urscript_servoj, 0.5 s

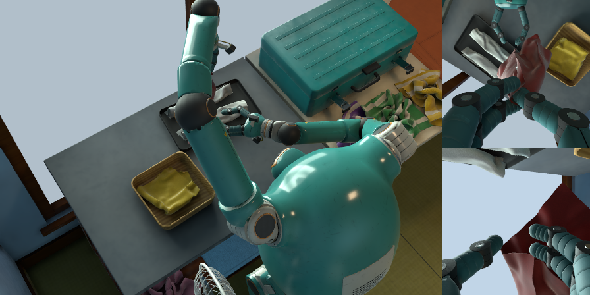R joints 37 32 -51 125 -13 -51 -36, 472 34 956, 81 56 -20, -56 83 1, 28, tips 0 -23 146, 12 22 146, -12 22 147. L joints 152 44 -126 72 -31 85 162, 485 88 1236, 4 -5 -100, -56 83 -6, 0, tips 0 5 144, 12 -4 148, -12 0 145. Torso joints 475. Base. Camera -393 620 2466, 43 -29 -85, -53 -85 2
servoj([0.6483, 0.5556, -0.8968, 2.1748, -0.2338, -0.8821, -0.6285]) # right
rq_move(199) # right
set_thumb([0.000, -0.023, 0.146]) # right
set_index([0.012, 0.022, 0.146]) # right
set_middle([-0.012, 0.022, 0.147]) # right
servoj([2.6567, 0.7601, -2.1911, 1.2622, -0.5452, 1.4754, 2.8309]) # left
rq_move(255) # left
set_thumb([0.000, 0.005, 0.144]) # left
set_index([0.012, -0.004, 0.148]) # left
set_middle([-0.012, 0.000, 0.145]) # left
set_torso([0.475])
set_base([0.000, 0.000, 0.0000])

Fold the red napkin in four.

servoj([0.6973, 0.5269, -0.8971, 2.1121, -0.2068, -0.8772, -0.6337]) # right
rq_move(198) # right
set_index([0.012, 0.022, 0.147]) # right
servoj([2.6571, 0.7601, -2.1915, 1.2623, -0.5448, 1.4755, 2.8327]) # left
set_thumb([0.000, -0.019, 0.130]) # left
set_index([0.012, 0.021, 0.135]) # left
set_middle([-0.012, 0.017, 0.136]) # left
